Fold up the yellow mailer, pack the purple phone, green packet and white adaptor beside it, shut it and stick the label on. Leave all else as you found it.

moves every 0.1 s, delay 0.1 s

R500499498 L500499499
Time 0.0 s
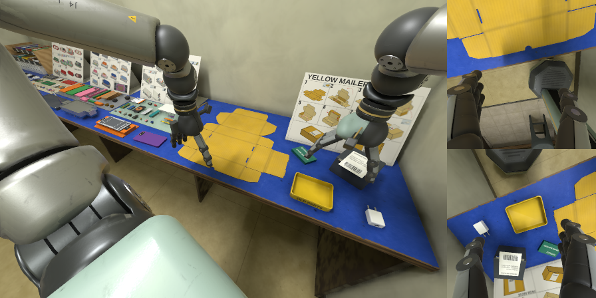C542 R582585329501600500427500568126t500425645i523574647m500574647r477574647e585504252 L477594351500600501574501433126t500576645i523426647m500426647r477426647e415495314 E543542

R500497498 L500497499
R500493499e499495502 L500492498e501493501
R500486499e499488502 L500486498e501486502
R500480498e499482502 L500480499e501481502
R500476498e498479501 L500476499e501479500
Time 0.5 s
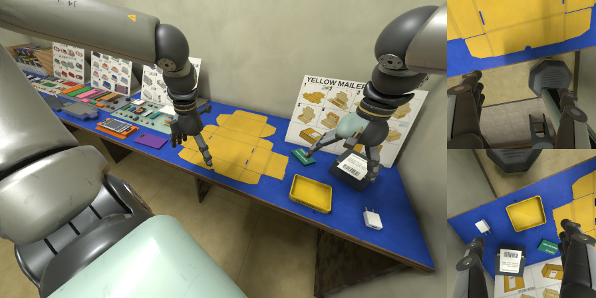C542 R582585328501600500427500568126t500425645i523574647m500574647r477574647e585504252 L477593351500600501574500433126t500576645i523426647m500426647r477426647e415495313 E543542

R500474498e497479501 L500474499e501478499
R500477499e498480502 L500476498e501479500
R500477499e498480502 L500477498e501479501
R500478498e498480502 L500478498e502479501
R500479498e499481501 L500479499e502480502
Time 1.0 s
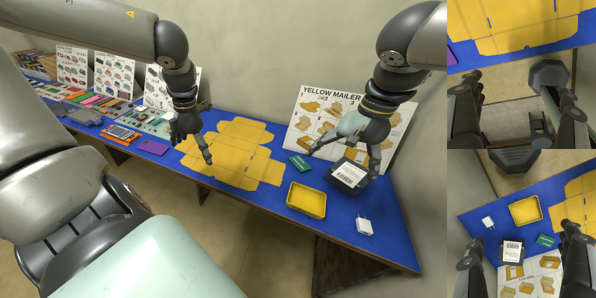C542 R582583328501600500427500568126t500425645i523574647m500574647r477574647e584503252 L477592351500600501574500433126t500576645i523426647m500426647r477426647e415495313 E543542

R500480498e499481502 L500480499e502480502
R500480499e499481502 L500479498e501480502
R500480498e500481502 L500480498e501480502
R500479498e500480502 L500479498e501479502
R500478498e499480502 L500478498e502479502
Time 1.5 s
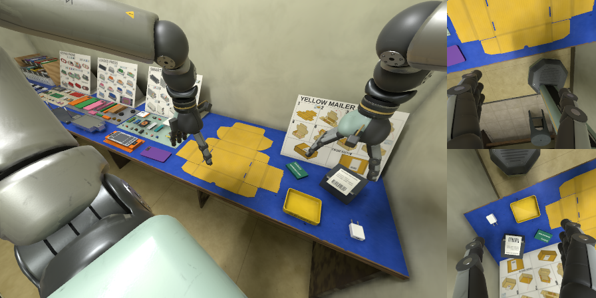C542 R582584328501600500427500568126t500425645i523574647m500574647r477574647e585503252 L477592351500600501574500433126t500576645i523426647m500426647r477426647e415495313 E543542

R500479498e499481502 L500478499e502480502
R500479499e499481502 L500479499e502480502
R500483499e500482502 L500483498e502481504
R500489498e501487502 L500489498e502486505
hold
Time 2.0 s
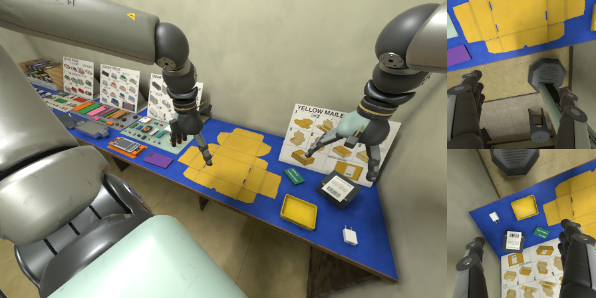C542 R582585329501600500427500568126t500425645i523574647m500574647r477574647e585504252 L477593351500600500574500433126t500576645i523426647m500426647r477426647e415495314 E543542

R500499498
hold
hold
hold
B500501501
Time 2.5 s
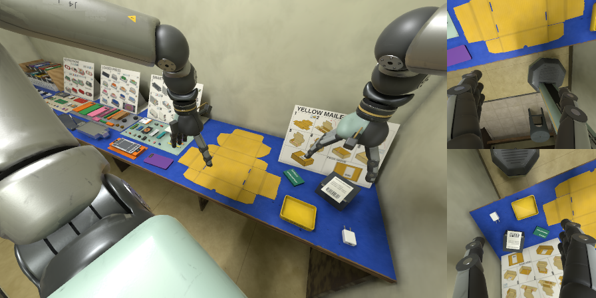C542 R582585328501600500427500568126t500425645i523574647m500574647r477574647e585504252 L477594351500600500574500433126t500576645i523426647m500426647r477426647e415495314 E543542

B498506504
B495516510
B491527517
B488538524
B485546530
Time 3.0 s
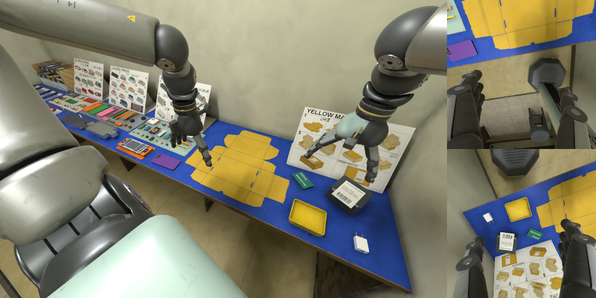C542 R581585329500600500427500568126t500425645i523574647m500574647r477574647e583504253 L476593351499600501574501433126t500576645i523426647m500426647r477426647e413496314 E542542

B483552534
B482555536
B481557537
B481557537
B482553535
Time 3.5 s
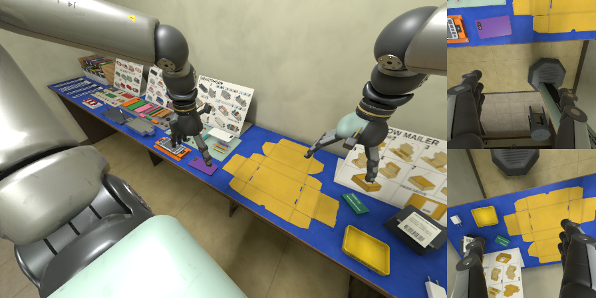C543 R581585328501600500427501568126t500425645i523574647m500574647r477574647e585504251 L477594351500600500574500433126t500576645i523426647m500426647r477426647e415495313 E543542

B484550533
B486543528
B489536523
B492526517
B496514510
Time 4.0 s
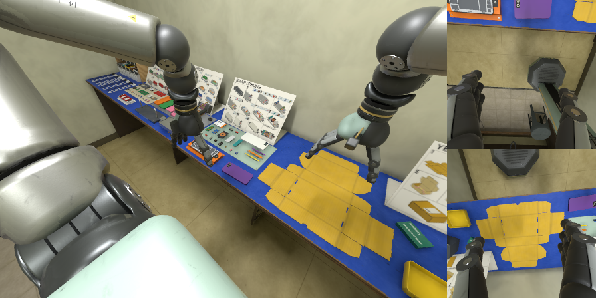C543 R582585328501600500427501568126t500425645i523574647m500574647r477574647e587504251 L478594350500600500574500433126t500576645i523426647m500426647r477426647e417495313 E543542

hold
hold
hold
hold
hold
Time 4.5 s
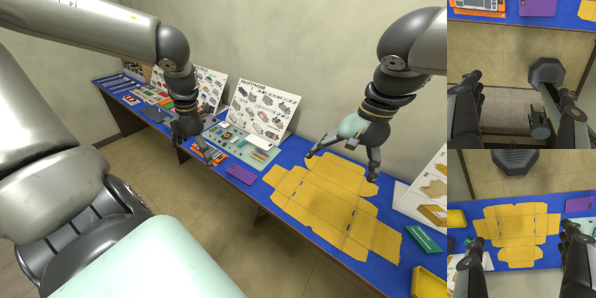C542 R582585328500600500427500568126t500425645i523574647m500574647r477574647e584504252 L477593351500600501574501433126t500576645i523426647m500426647r477426647e414495314 E542542

hold
hold
hold
E499500
R500500498 E486503
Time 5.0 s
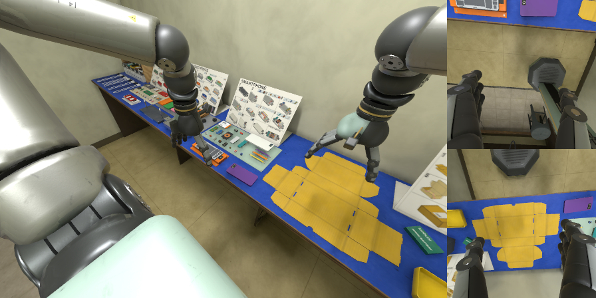C542 R582585328501600500427500568126t500425645i523574647m500574647r477574647e585504252 L477593351500600501574500433126t500576645i523426647m500426647r477426647e415495314 E542542

E459510
R498499499 E424518
E395524
E380527
E384526
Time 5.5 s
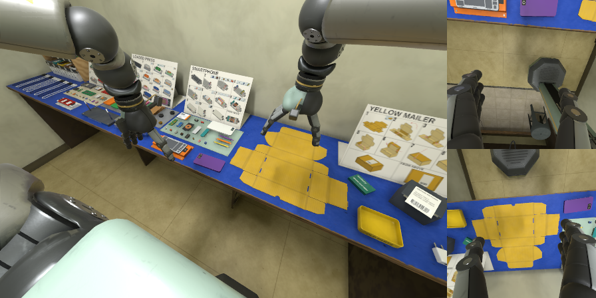C548 R537583352501600500406500534126t500425645i523574647m500574647r477574647e570502284 L432592333500600500594500467126t500576645i523426647m500426647r477426647e390494274 E520548

E405522
E440514
hold
hold
hold
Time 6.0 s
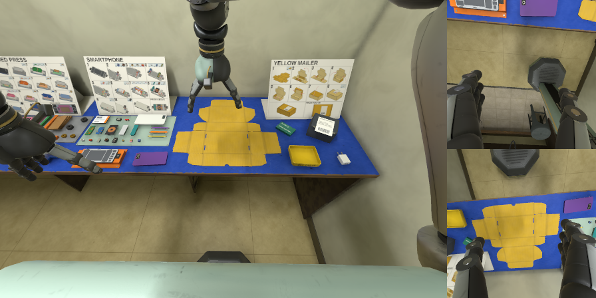C552 R495582358500600500400500501126t500425645i523574647m500574647r477574647e549501304 L403590305500600500600500500126t500576645i523426647m500426647r477426647e382492235 E500552

L501499499
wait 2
R506505504501500501500
R512511510503500502500
R520521519505500503500
R526528527507500504500
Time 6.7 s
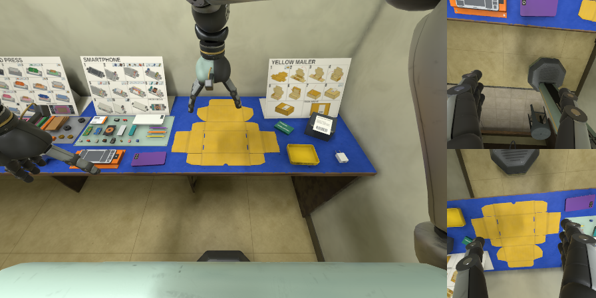C552 R498585362499600503400499501126t500425645i523574647m500574647r477574647e555503307 L402590304500600500600500500126t500576645i523426647m500426647r477426647e382492235 E500552

R530534532508500505500
R531535533509500505500
R531536534510500505500
R531535533510499505500e528522509
R531536533509499505500e526524508
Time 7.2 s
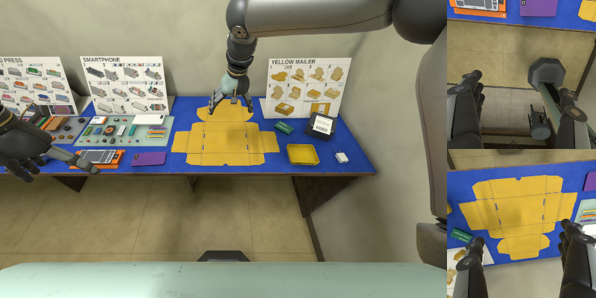C552 R513604380490598518400490500126t500425645i523574647m500574647r477574647e571515313 L402590304500600500600500500126t500576645i523426647m500426647r477426647e381492235 E500552

R532536534509500506500e526528508
R531536535510500506500e528535508
R532536534510500505500e526538507
R532536534510500505500
R529533532509500505500
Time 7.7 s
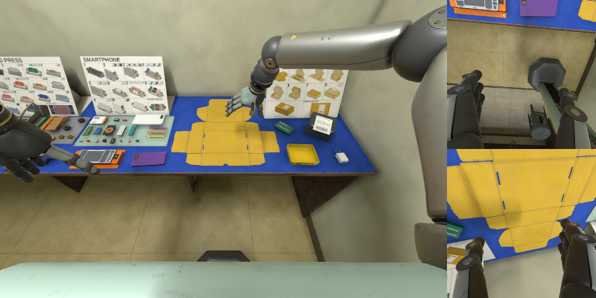C552 R529624399481592534402481497126t500425645i523574647m500574647r477574647e585532317 L402590304500600500600500500126t500576645i523426647m500426647r477426647e381492234 E500552

R523525525507500504500
R517518517505500502500
R508508508503500501500
hold
hold
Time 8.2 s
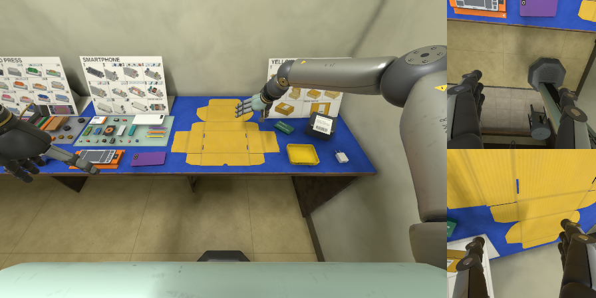C552 R538635409477588542403477495126t500425645i523574647m500574647r477574647e588541318 L402590304500600500600500500126t500576645i523426647m500426647r477426647e381492234 E500552

hold
R501499499
hold
R501499499
R501498498
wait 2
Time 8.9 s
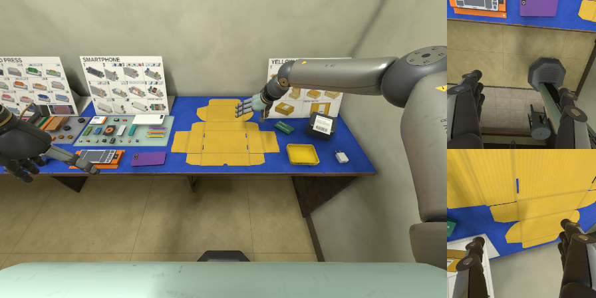C552 R538635409477588542403477495126t500425645i523574647m500574647r477574647e588540318 L402590304500600500600500500126t500576645i523426647m500426647r477426647e381492234 E500552

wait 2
L500499499501499500500
L499499501501497499500
L498500504502494498500
L497500506503491496500
L496500509504488495500
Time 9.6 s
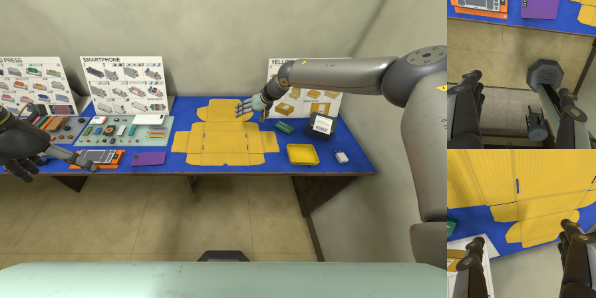C552 R538635409477588542403477495126t500425645i523574647m500574647r477574647e588540318 L401590306502600503600498507126t500576645i523426647m500426647r477426647e379495233 E500552

L494501511505485494500
L492502513505482493500
L491503515505479491500e481525496
L490505517505477489500e479530497
L490507519505475488500e480532498
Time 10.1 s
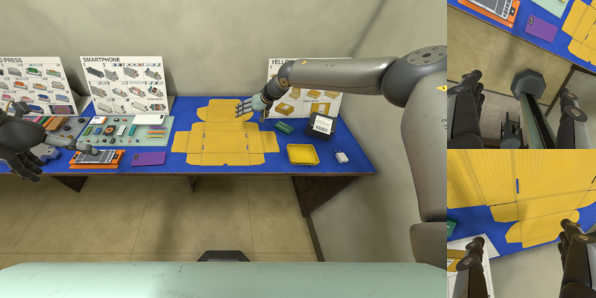C552 R538635409477588542403477495126t500425645i523574647m500574647r477574647e588540318 L397592314514598514591482538126t500576645i523426647m500426647r477426647e370507230 E500552

L489510521503473487500e480534500
L490513523502471485500e480539503
L492516524501471484500e482541505
L495519526499470482500e483545508
L497522528497470481500e485547513
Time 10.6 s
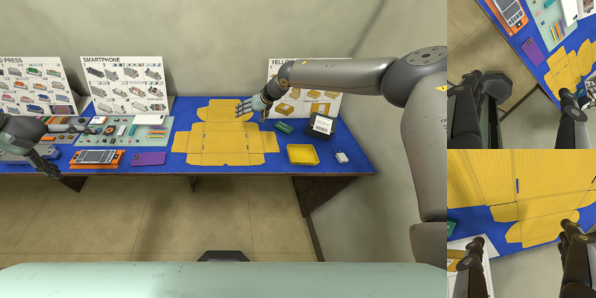C552 R538635409477588542403477495126t500425645i523574647m500574647r477574647e588541318 L391599327530591529551459576126t500576645i523426647m500426647r477426647e361527231 E500552

L501526530495470480500e488548519
L506529532493471480500e491550524
L512531534492472481500e494548527
L519532535490472481500e499547532
L525533536488473481500e503545536
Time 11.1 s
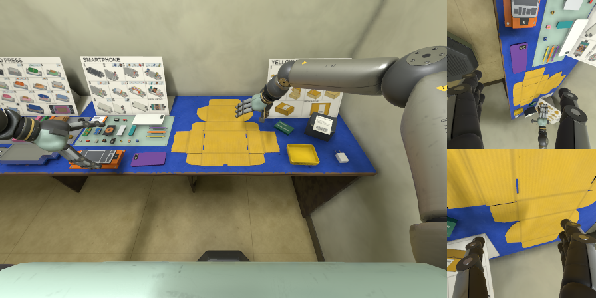C552 R538635409477588542403477495126t500425645i523574647m500574647r477574647e589540317 L394615345543581539488463592126t500576645i523426647m500426647r477426647e357553244 E500552

Re500505501 L532532538486475481500e508542542
L537529538486478484500e512534546
L543529538484479486500e517530549
L545525537484480488500e521524548
L549523535484480490500e525520549
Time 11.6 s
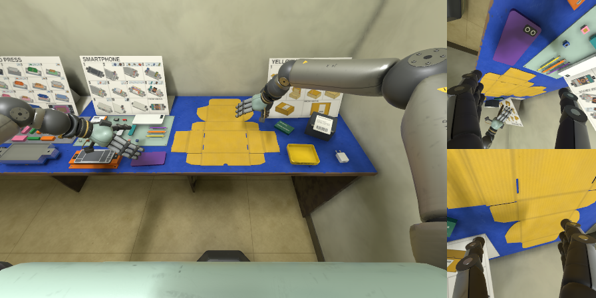C552 R538634409477588542403477495126t500425645i523574647m500574647r477574647e589541317 L413632366552577538442499581126t500576645i523426647m500426647r477426647e364570267 E500552

L550520534485481492500e529516551
L550515532486483494500e531509549
R501499499 L549511530487484497500e534504548
L547507528488484499500e535498545
L545504526490485500500e536493542
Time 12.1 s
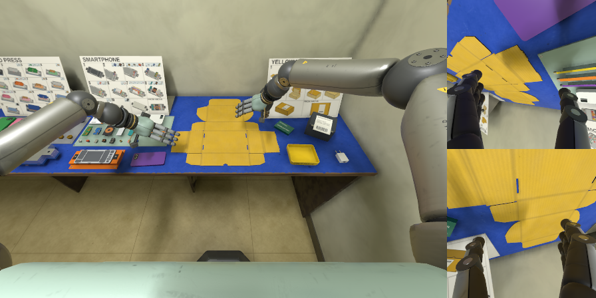C552 R538635409477588542403477495126t500425645i523574647m500574647r477574647e589541317 L439642384550580533421527554126t500576645i523426647m500426647r477426647e380574292 E500552

L540501525492486501500e536490537
L536498523494486502500e536489534
L532495521495487503500e535486529
L528493520497487504500e534485526
L524491519498488504500e533486522
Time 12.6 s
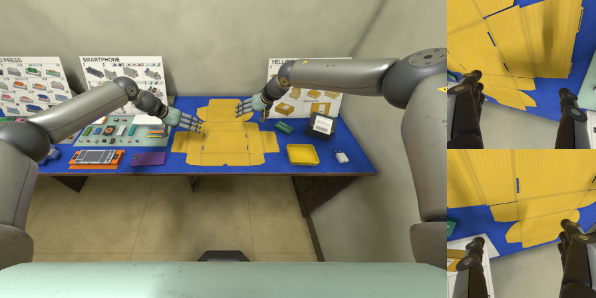C552 R538635409477588542403477495126t500425645i523574647m500574647r477574647e589541317 L458642397539586534409531528126t500576645i523426647m500426647r477426647e398567309 E500552

L521490516499490503500e531486520
L518489515500491503500e528488515
L514490513501491503500e525489513
L511491510501493503500e521490509
L509491508502495502500e518493509
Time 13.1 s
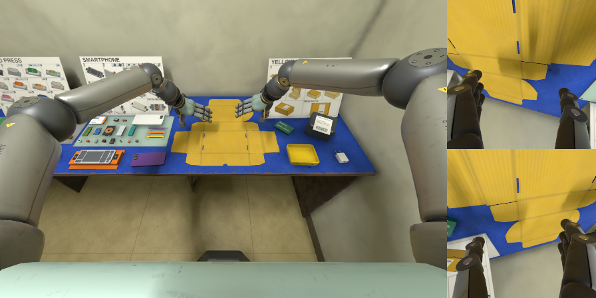C552 R538635409477588542403477495126t500425645i523574647m500574647r477574647e589541317 L468638407528588539404526511126t500576645i523426647m500426647r477426647e411560316 E500552

L507493506501496501500e515493506
L504495503501497501500
L502497500
hold
hold
